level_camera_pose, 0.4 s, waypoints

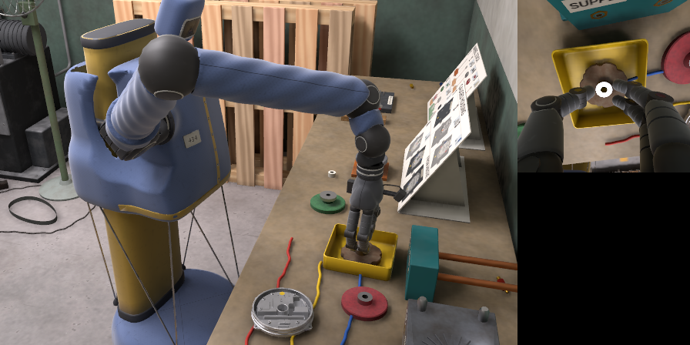R 248 765 1091, 1 100 -1, -48 -1 -88, 29, tips 0 -27 176, 15 24 178, -15 26 178. Base. Camera 820, 0 47 88, 100 1 0
R562691523501600499452499412029t500500500i500500500m500500500 B500500500

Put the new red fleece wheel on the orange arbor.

R559679508519597485440499420034t500498500i500503500m500501500
